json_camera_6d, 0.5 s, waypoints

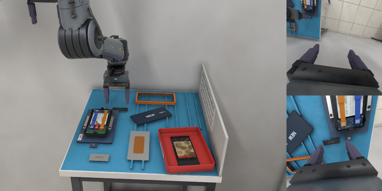R -105 19 1211, -1 87 49, -100 -3 3, 71. L -366 -287 1146, -1 87 49, -100 -3 3, 94. Base. Camera 655, 2 -87 -49
{"right": {"position": [-0.105, 0.019, 1.211], "rotation": [-0.039, 0.485, -0.874, -0.999, -0.029, 0.028], "gripper": 0.071}, "left": {"position": [-0.366, -0.287, 1.146], "rotation": [-0.041, 0.489, -0.872, -0.999, -0.033, 0.028], "gripper": 0.094}, "base": [0.000, 0.000, 0.000]}

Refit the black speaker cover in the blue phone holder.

{"right": {"position": [-0.094, 0.024, 1.231], "rotation": [-0.040, 0.491, -0.870, -0.999, -0.033, 0.028], "gripper": 0.071}, "left": {"position": [-0.366, -0.286, 1.146], "rotation": [-0.041, 0.488, -0.872, -0.999, -0.033, 0.028], "gripper": 0.094}, "base": [0.000, 0.000, 0.000]}
